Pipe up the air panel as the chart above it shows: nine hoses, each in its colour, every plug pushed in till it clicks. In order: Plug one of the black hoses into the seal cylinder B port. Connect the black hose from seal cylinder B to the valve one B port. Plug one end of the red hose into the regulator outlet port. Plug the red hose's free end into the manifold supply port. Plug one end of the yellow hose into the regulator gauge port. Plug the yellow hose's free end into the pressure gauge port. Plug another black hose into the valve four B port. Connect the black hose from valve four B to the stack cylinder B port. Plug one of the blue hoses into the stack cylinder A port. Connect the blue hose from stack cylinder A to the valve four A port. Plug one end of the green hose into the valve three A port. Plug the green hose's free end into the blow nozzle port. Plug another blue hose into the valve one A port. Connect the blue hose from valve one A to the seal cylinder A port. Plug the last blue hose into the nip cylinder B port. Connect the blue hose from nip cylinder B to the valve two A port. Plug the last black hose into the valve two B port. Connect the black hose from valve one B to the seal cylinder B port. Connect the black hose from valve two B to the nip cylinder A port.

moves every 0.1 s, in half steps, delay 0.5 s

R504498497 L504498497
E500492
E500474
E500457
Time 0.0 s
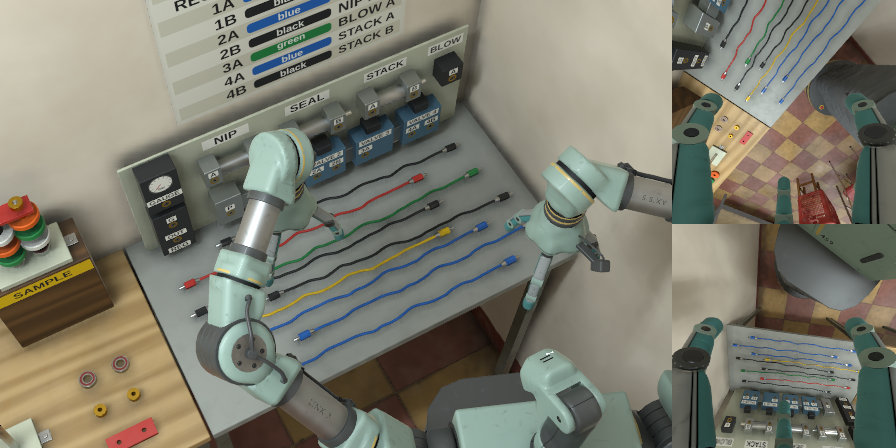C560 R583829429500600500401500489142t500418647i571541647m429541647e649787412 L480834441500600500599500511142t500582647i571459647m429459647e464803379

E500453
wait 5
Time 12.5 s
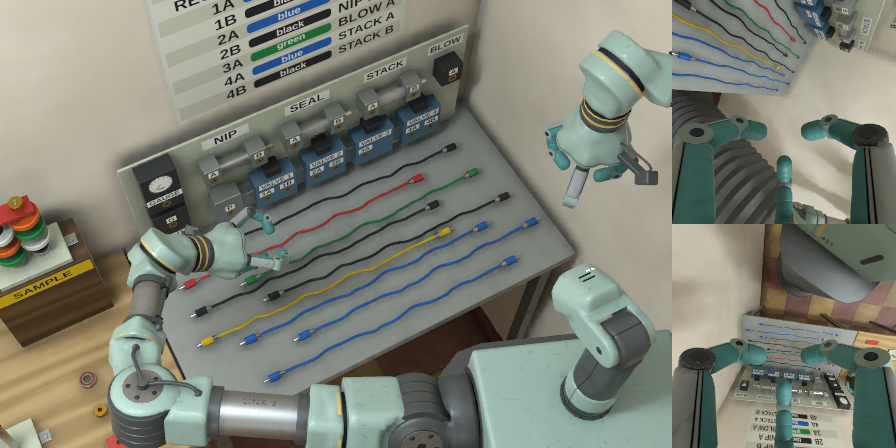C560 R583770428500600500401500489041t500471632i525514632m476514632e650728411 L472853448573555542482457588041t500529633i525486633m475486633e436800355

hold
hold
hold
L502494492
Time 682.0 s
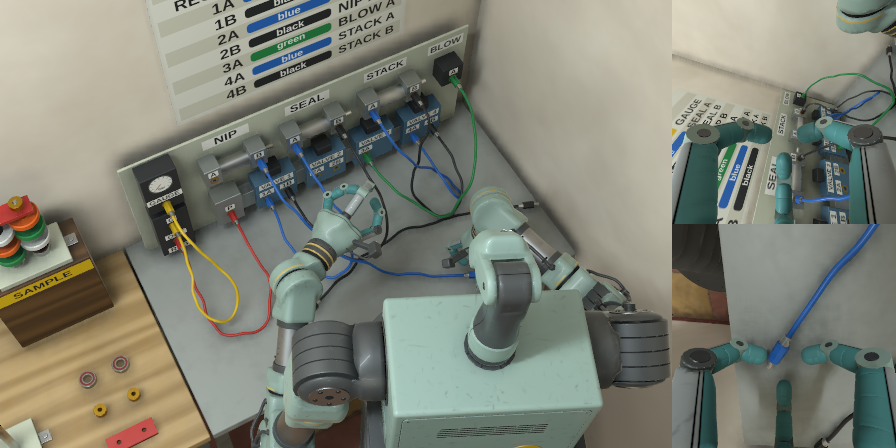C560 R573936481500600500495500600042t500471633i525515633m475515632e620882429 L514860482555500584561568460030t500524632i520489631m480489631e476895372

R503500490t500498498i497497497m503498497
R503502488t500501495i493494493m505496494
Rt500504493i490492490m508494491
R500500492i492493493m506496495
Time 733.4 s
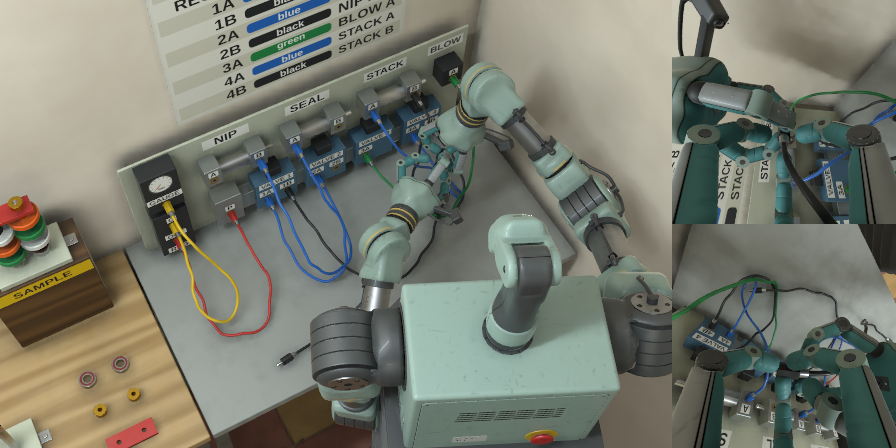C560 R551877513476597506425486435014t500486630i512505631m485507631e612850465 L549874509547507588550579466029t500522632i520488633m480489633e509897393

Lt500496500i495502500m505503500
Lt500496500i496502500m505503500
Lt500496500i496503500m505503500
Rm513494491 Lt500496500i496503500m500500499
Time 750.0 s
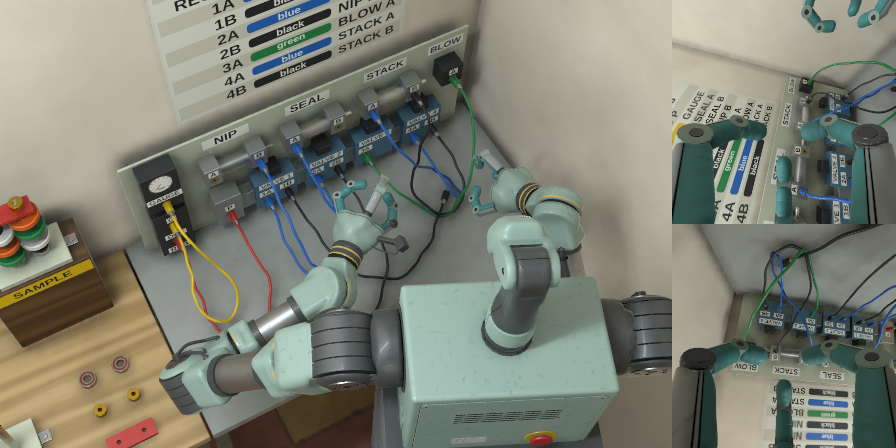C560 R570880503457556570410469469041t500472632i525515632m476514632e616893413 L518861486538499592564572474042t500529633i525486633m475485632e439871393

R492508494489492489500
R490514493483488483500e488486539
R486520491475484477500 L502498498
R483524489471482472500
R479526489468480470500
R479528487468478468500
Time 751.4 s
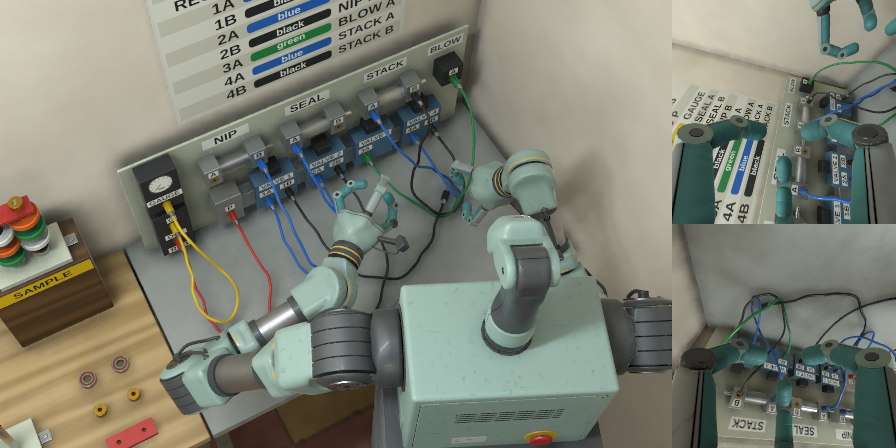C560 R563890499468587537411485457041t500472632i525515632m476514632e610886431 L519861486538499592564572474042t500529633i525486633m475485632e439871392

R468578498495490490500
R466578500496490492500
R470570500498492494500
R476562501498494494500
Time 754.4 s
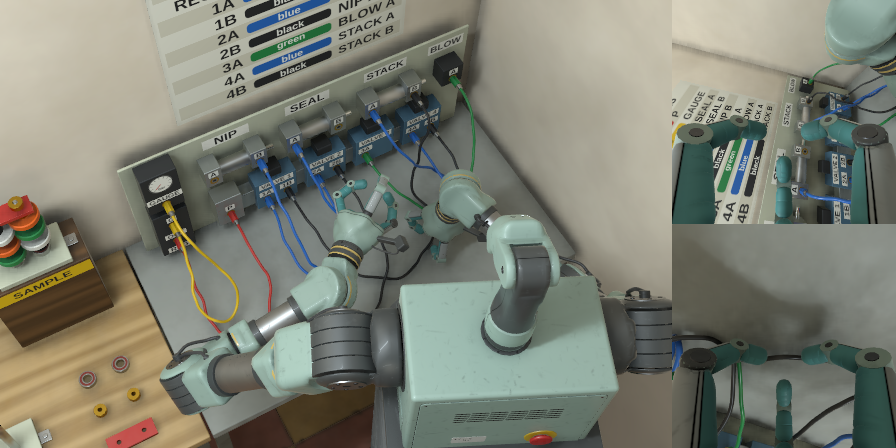C560 R550935499486598515419497442041t500472632i525515632m476514632e605881438 L518861486538499592564572474042t500529633i525486633m475485632e439871392

Rt500512500i490494500m510494500
hold
Rt500510500i490494500m510494500
Rt500508500i491494500m509495500
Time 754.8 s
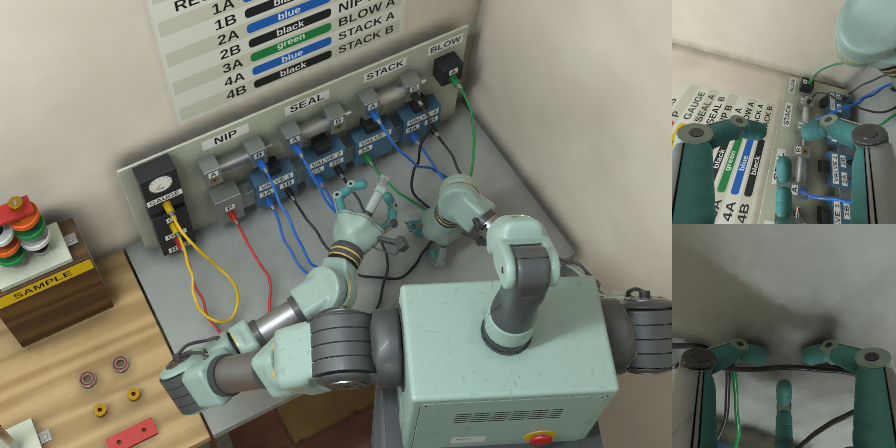C560 R550939499486598515419497442041t500472632i525515632m476514632e605881437 L519861486538499592564572474042t500529633i525486633m475485632e439871392

Rt500507500i496497500m504498500
R500498498t500502500i495497500m504498500
Rt500499499i498499499m501499499
Rt500502498i494497497m505496497
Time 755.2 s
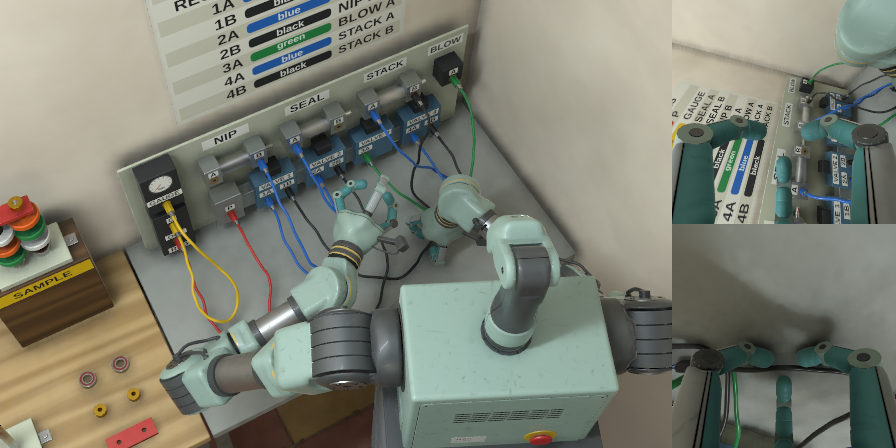C560 R550939499486598516419497442025t500481632i518511633m482510632e605881437 L518861486538499592564572474042t500529633i525486633m475485632e439871392

Rt500505496i492496494m509495494
Rt500507496i490495493m510495493
hold
R502498498
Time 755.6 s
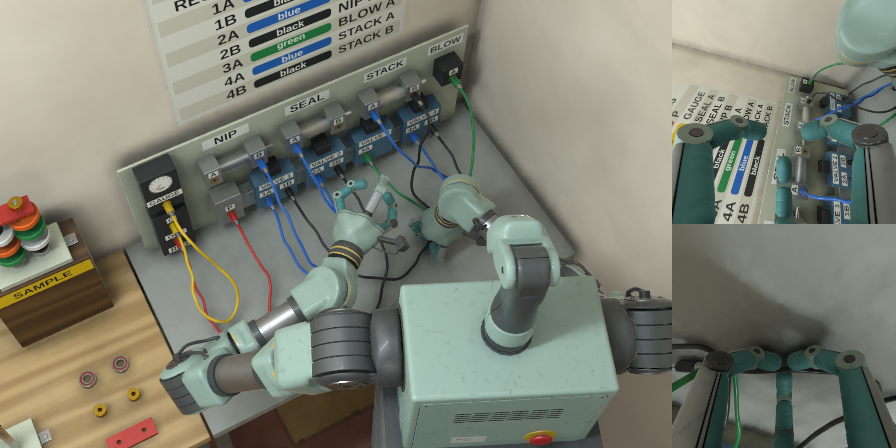C560 R550939499486598516419497442009t500488633i512506633m489507633e605881437 L519861486538499592564572474042t500529633i525486633m475485632e439871392

Rm509495494
R502500498
hold
R502500498
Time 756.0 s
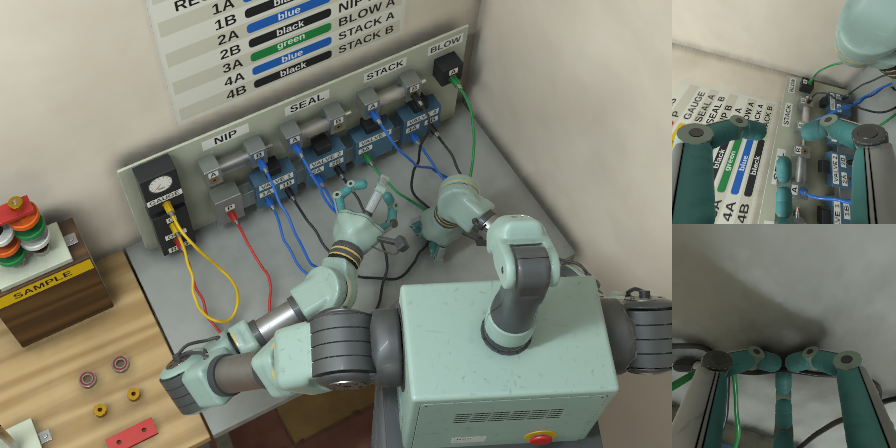C560 R550939499486598516419497442006t500488632i509505632m490505632e605881437 L518861486538499592564572474042t500529633i525486633m475485632e439871392

hold
hold
hold
hold
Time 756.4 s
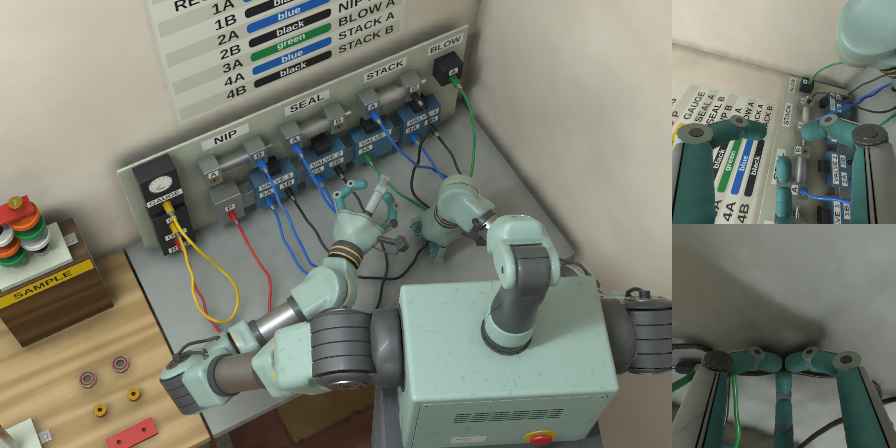C560 R550939499486598516419497442006t500489631i509505632m491505632e605881437 L519861486538499592564572474042t500529633i525486633m475485632e439871392

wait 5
R502494496
R500488494
R499482488502498500500
R495474484
R493468476
R491464472500502502500
R488460463500504502500e489512479
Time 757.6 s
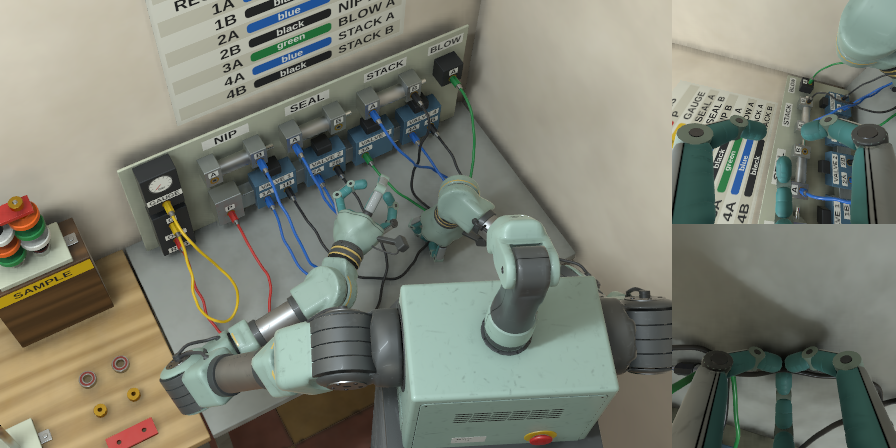C560 R550939499486598516419497442006t500489631i509505632m491505632e605881437 L519861486538499592564572474042t500529633i525486633m475485632e439871392

R486456457500506502500
R484454453498508502500
R487456449498510502500
R489458447498514502500
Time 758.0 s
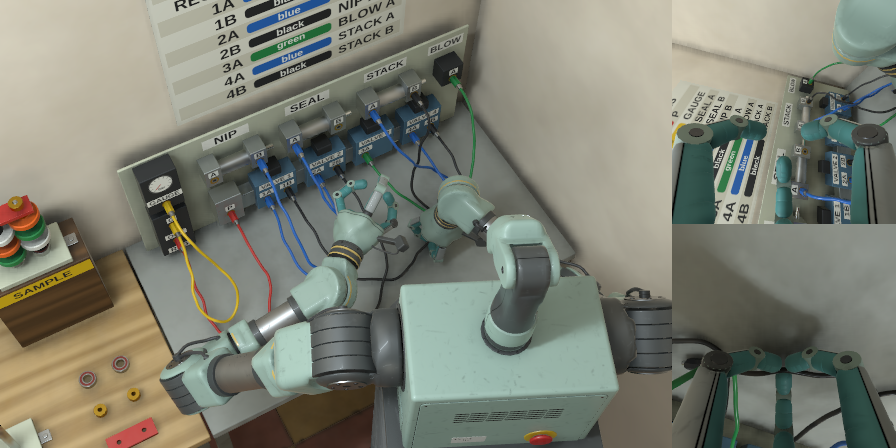C560 R549936498486598516419498441006t500489632i509505632m491505632e605882436 L519861486538499592564572474042t500529633i525486633m475485632e439871392

R493460444498520502500
R501464446496526504500
R507470446494530506500
R508478456496528506500
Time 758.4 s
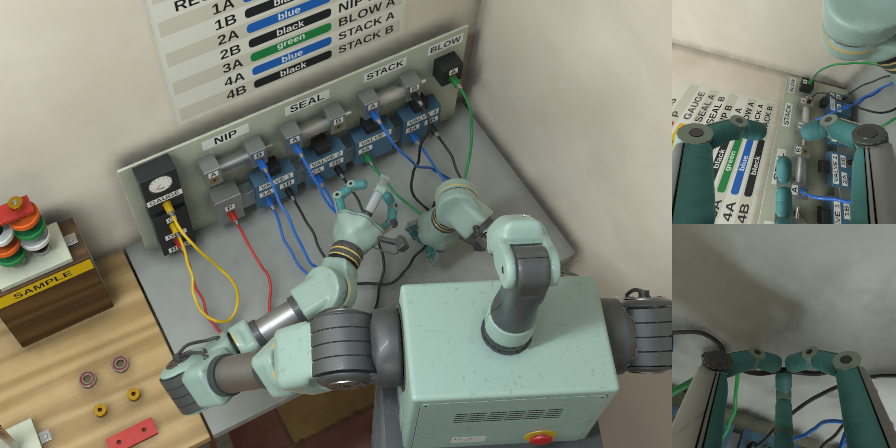C560 R547930491485597517418497443006t500489631i509505632m491505632e604884432 L518861486538499592564572474042t500529633i525486633m475485632e439871392

R508484466496522504500
R505490480498514502500
hold
hold
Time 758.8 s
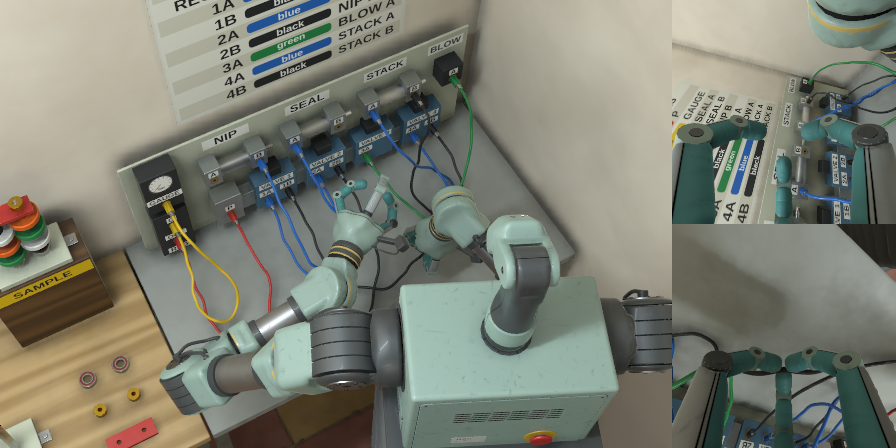C560 R545924484485598517414496450006t500489631i509505632m491505632e601888426 L518861486538499592564572474042t500529633i525486633m475485632e439871392

hold
hold
hold
hold
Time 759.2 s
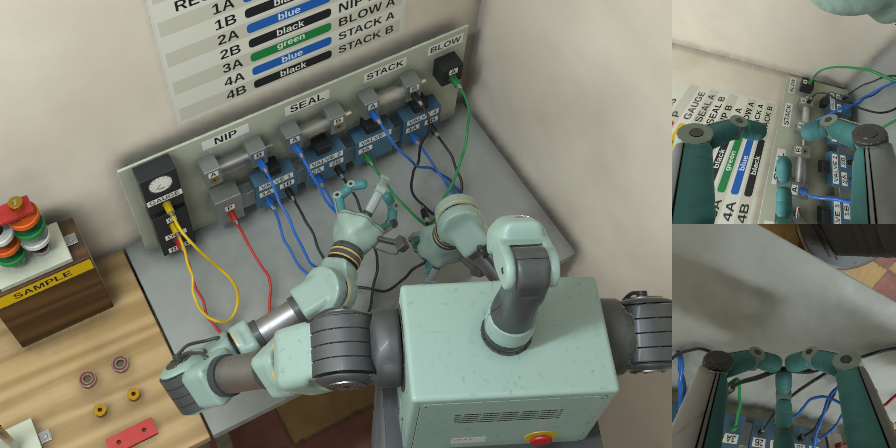C560 R546921477485598516407492464005t500489631i509505632m491505632e599890420 L519861486538499592564572474042t500529633i525486633m475485632e439871392

hold
R506498492500506500500
R511498489498512502500
R519502481496524502500
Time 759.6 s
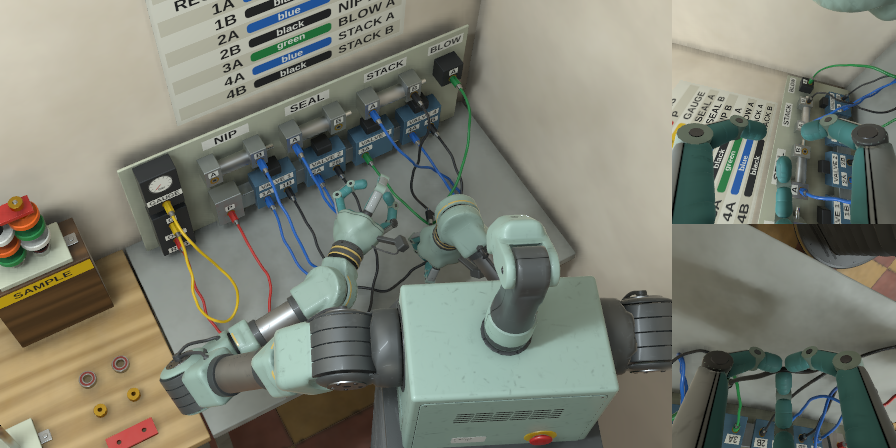C560 R546921477485598516407492465005t500489631i509505632m491505632e598890419 L518861486538499592564572474042t500529633i525486633m475485632e439871392

R527506477492534504500
R535512484490542503500
R540520492490546505500
R542528504492542504500
R537538512492536504500
R529544514494526502500
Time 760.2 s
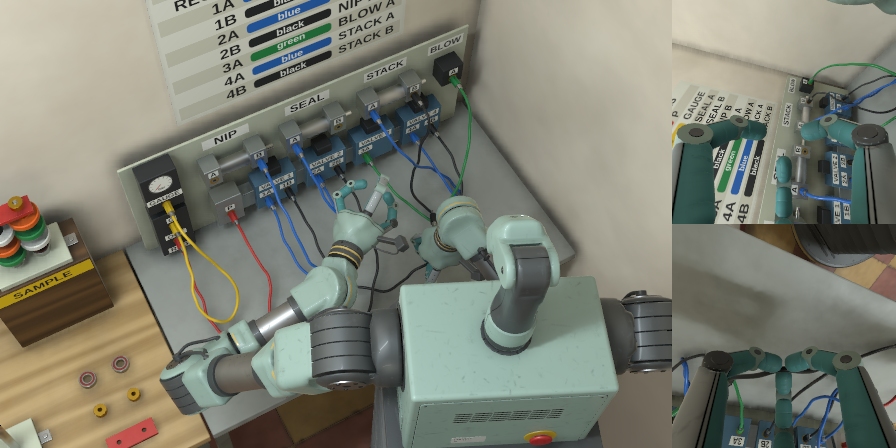C560 R547921476486598516405491470005t500489631i509505632m491505632e598891417 L518861486538499592564572474042t500529633i525486633m475485632e439871392

R519550511498516502500
R512552507500508502500
R506552502
R504542500
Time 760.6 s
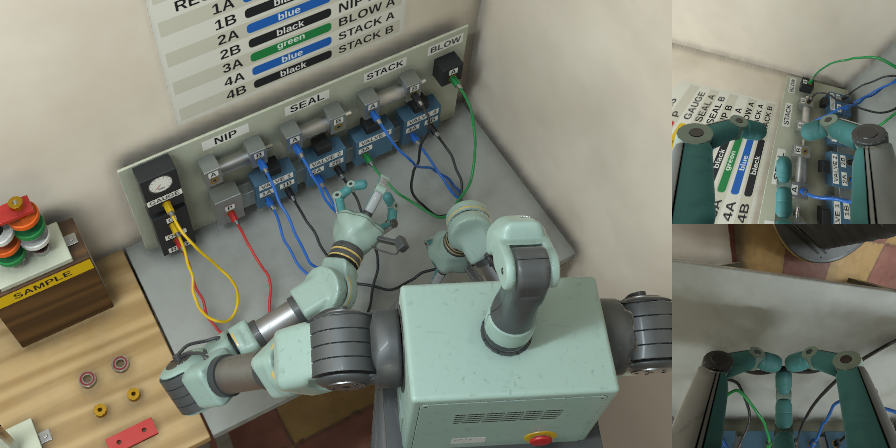C560 R553924474487598514401488494005t500489631i509505632m491505632e598893412 L518861486538499592564572474042t500529633i525486633m475485632e439871392

R502530500
R502516500
hold
hold
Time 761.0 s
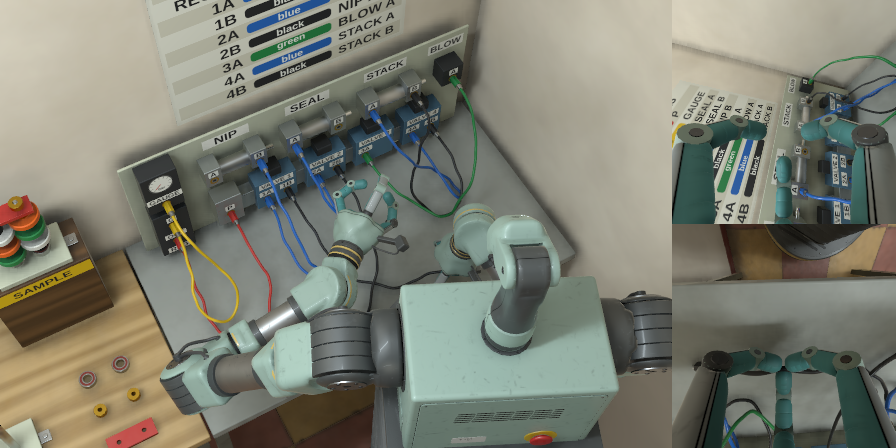C560 R556932476488598513401487506005t500489631i509505632m491505632e602893413 L519861486538499592564572474042t500529633i525486633m475485632e439871392

hold
hold
R502500498t500500499i497499497m503499497
Rt500490501i507505500m492505500
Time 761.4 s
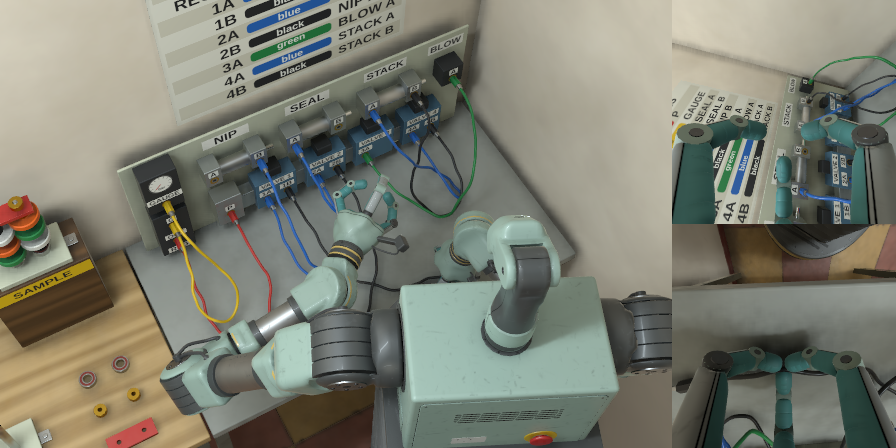C560 R557938477487598513401487506005t500489631i509505632m491505632e605893413 L519861486538499592564572474042t500529633i525486633m475485632e439871392

R502502498t500483503i515509501m485509501
Rt500483501i516510501m485509501
Rt500490500
Rt500495501i505503500m495503500
Rt500498501
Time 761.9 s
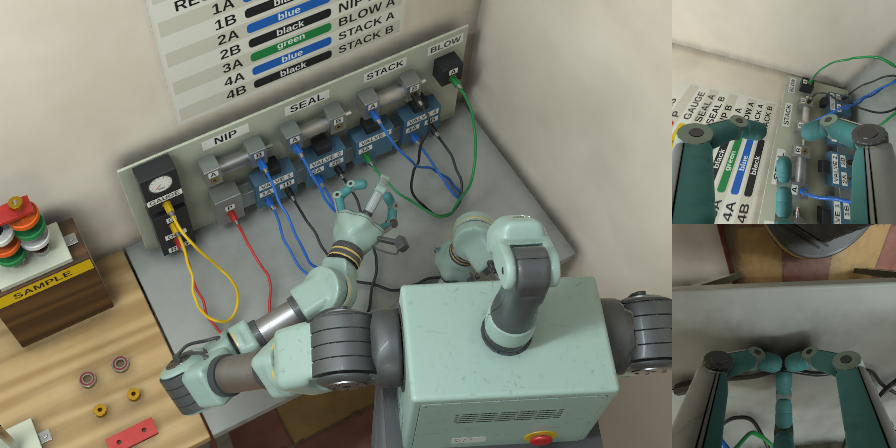C560 R556939477487598513401486506006t500489631i509505632m491505632e605893413 L518861486538499592564572474042t500529633i525486633m475485632e439871392

hold
Rt500499500
hold
hold
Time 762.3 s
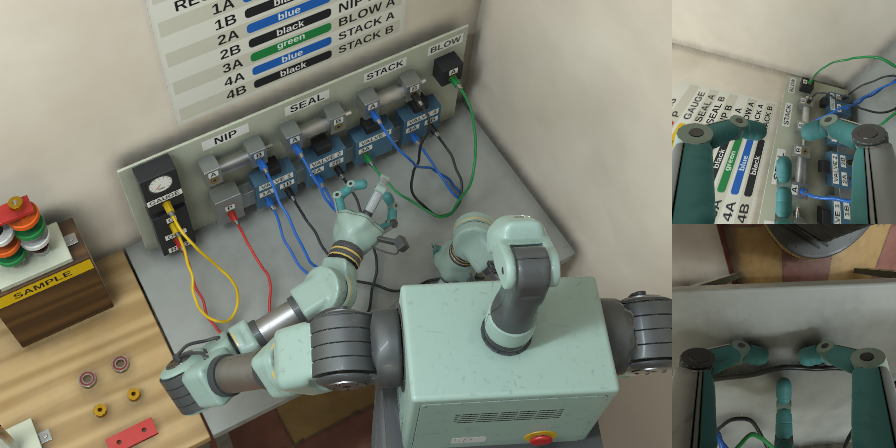C560 R556939477487598513401486506036t500473633i522513632m478513632e605893413 L518861486538499592564572474042t500529633i525486633m475485632e439871392

hold
R502492498
R502486500
R504476502
R506468504t500501500
R511462511500498500500
R521458515500496498500
R535458526500492498500
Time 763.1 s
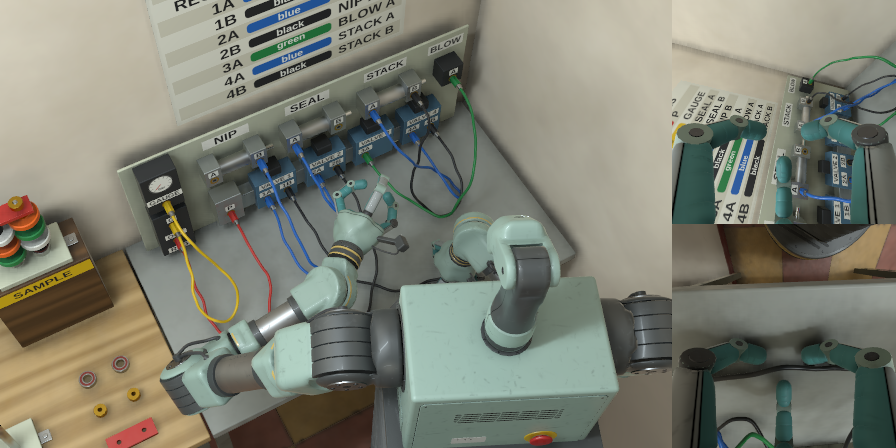C560 R556939477487598513401486506042t500471632i525514632m475515632e605893413 L519861486538499592564572474042t500529633i525486633m475485632e439871392

R548460533500490498500
R560470543500486498500
R568478548502484496500
R573488552502484496500
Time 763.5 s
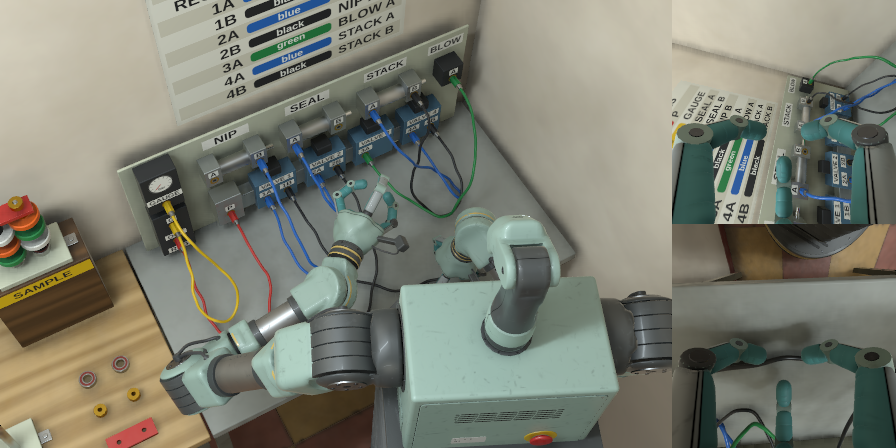C560 R557935477487598513401486506042t500471633i525514632m475515632e604893414 L519861486538499592564572474042t500529633i525486633m475485632e439871392

R575494552502484496500
R575498552500484496500
R570500548500486496500
R556500539502488498500
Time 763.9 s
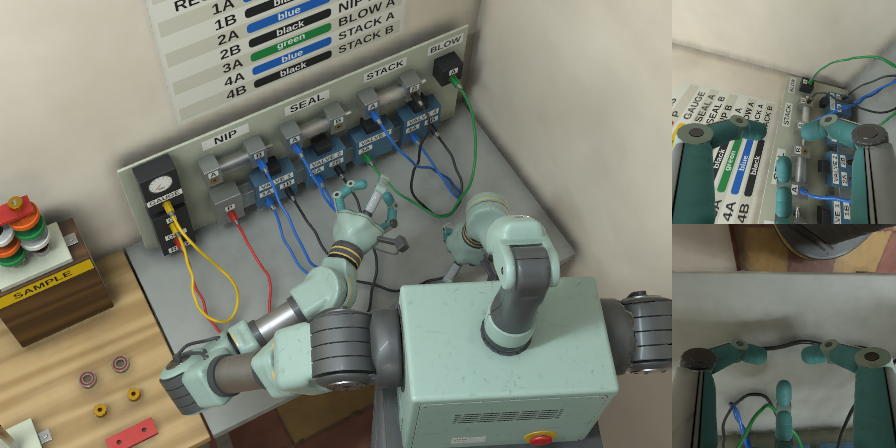C560 R562930481488598513401487502042t500471632i525514632m475515632e606892418 L518861486538499592564572474042t500529633i525486633m475485632e439871392

R543500528502492498500e521488519
R525498515
hold
hold
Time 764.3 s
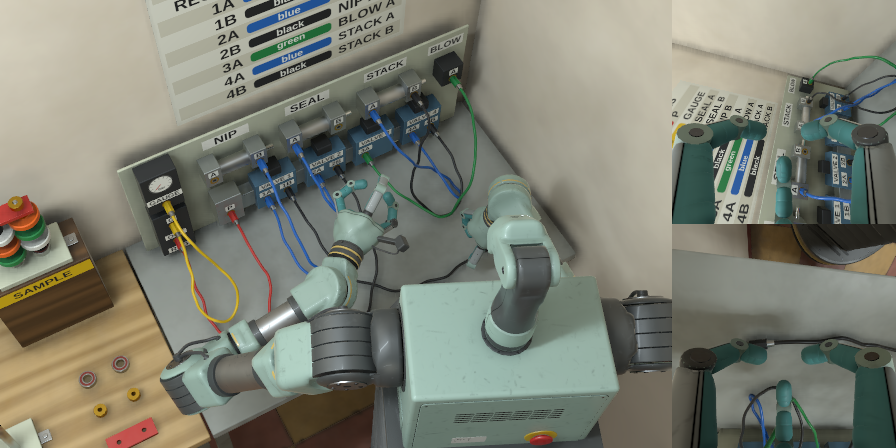C560 R575928491489599512401490492042t500471632i525514632m475515632e615889424 L519861486538499592564572474042t500529633i525486633m475485632e439871392

hold
hold
hold
hold
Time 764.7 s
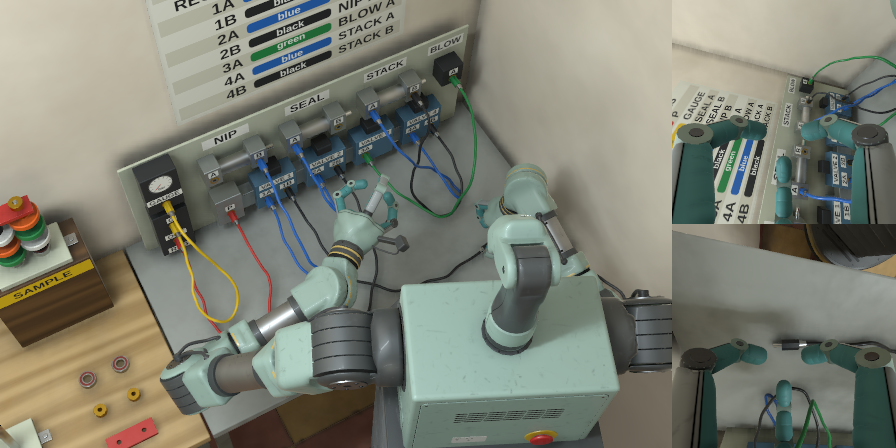C560 R583928497489599512401491486042t500471632i525514632m475515632e619886428 L519861486538499592564572474042t500529633i525486633m475485632e439871392

R500498498
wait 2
R498506496500498500500 Lt500495500i495502500m504502500
R496518492500496500500
R495534490500492500500 Lt500495500i496502500m504502500
R495544488500492500500 Lt500501500m501501500
R495544490502492500500 Lt500498498i495503497m505503497
R496538492 Lt500501500i499501500m501501500
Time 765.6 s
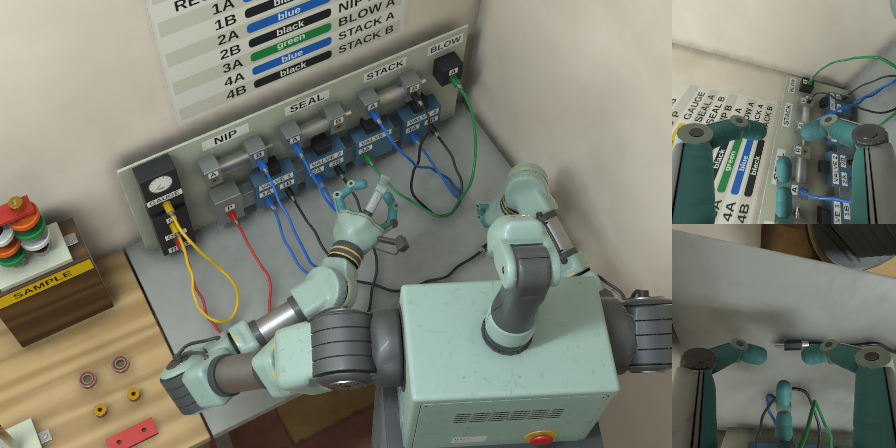C560 R583929497490599512401491486042t500471632i525514632m475515632e619886428 L519861486538499592564572474042t500529633i525486633m475485632e439871392

R498528496 Lt500497498i494503497m506503497
R500518498t500504500i496498500m503498500 Lt500499501i501499501m500500501
R500510498t500512500i490494500m510494500 Lt500497499i497502499m503502499
R500504500500500500500i490494500m510494500 Lt500500501i503499502m498499502
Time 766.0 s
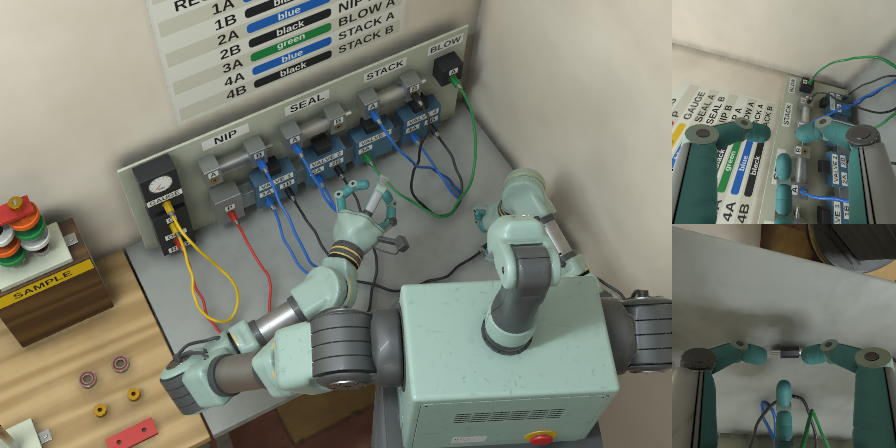C560 R582933496489599512402492483042t500471632i525514632m475515632e620887427 L519861486538499592564572474032t500524633i521488633m479487632e439871392

R500502502t500510500i490494500m510494500
R498500504t500508500i491495500m510495500 Lt500501501
R496500504t500502500i499500500m501500500
R496502504t500498498i496499497m505497496
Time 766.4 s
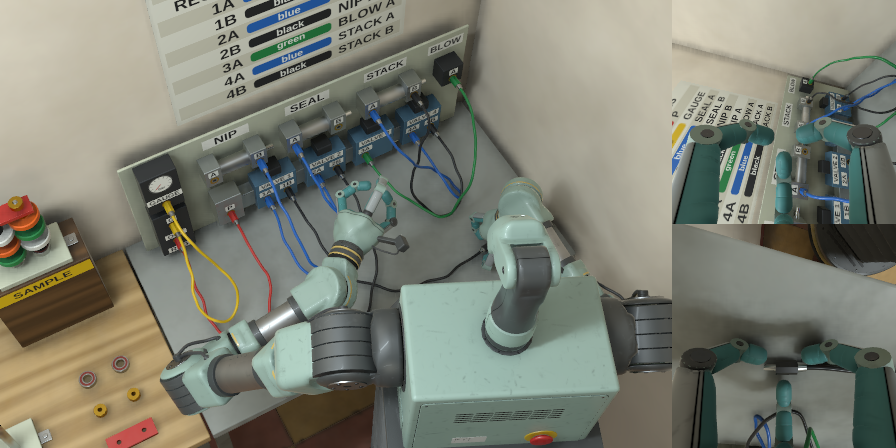C560 R581939495489599512402492481041t500472632i525514632m475514632e620888426 L519861486538499592564572474026t500523631i517490631m482490630e439871392

R496504504t500501495i492497493m510494491 L502498498
R496502504t500504495i489495492m513492489
Ri490496494m512494491
Ri491498495
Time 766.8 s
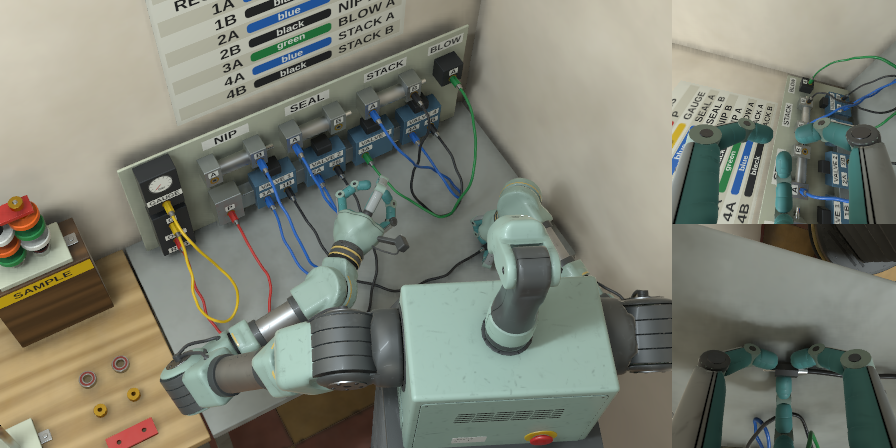C560 R581940495489599512402492481017t500484633i515508633m484509634e620887426 L519861486538499592564572474028t500522632i519489632m481489632e439871392

Rt500504498
Rm511494493
hold
R500494498
